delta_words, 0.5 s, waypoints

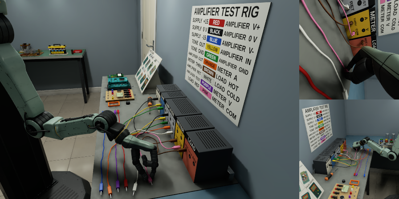R 3 558 494, 22 78 -58, 97 -11 22, 0, tips 17 43 148, 23 68 150, 8 52 80, -14 49 72. Base. Camera 576, 0 44 90, 100 -1 0

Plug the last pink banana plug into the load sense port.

R right 19 up 41 near 43 tipnear 2 ccw 15 tipleft 2 open 1t505517495i502484494m500501496r500503495 B500500500
